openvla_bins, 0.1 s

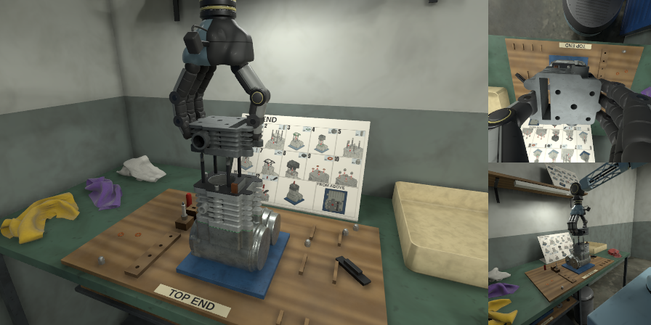R -41 -69 510, 1 94 35, -93 -12 35, 101, tips 0 -64 176, 30 55 178, 0 60 178, -30 55 178. Base. Camera 442, -1 -94 -35

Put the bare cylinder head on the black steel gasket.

128 130 129 128 128 128 144 128 128 128 128 128 128 128 128 128 128 128 128 128 128 128
